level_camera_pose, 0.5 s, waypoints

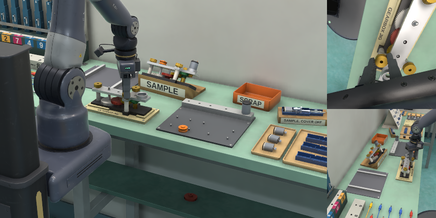R -111 700 1622, 0 100 0, -17 0 98, 25. Base. Camera 782, 1 42 91, 100 -1 0
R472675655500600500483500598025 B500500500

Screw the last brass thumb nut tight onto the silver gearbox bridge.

R472675655500600500580500561000
